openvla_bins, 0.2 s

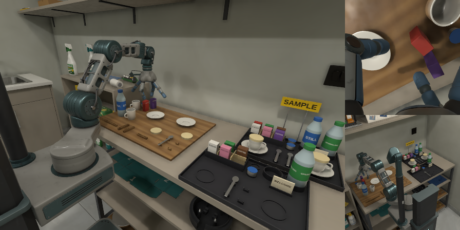R -157 -126 1135, -3 92 38, 48 -32 82, 60, tips 0 -39 158, 124 0 138, 0 39 157, -124 0 138. Base. Camera 1319, 3 -92 -39

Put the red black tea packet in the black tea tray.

117 126 145 128 126 128 95 128 128 128 128 128 128 128 128 128 128 128 128 128 128 128
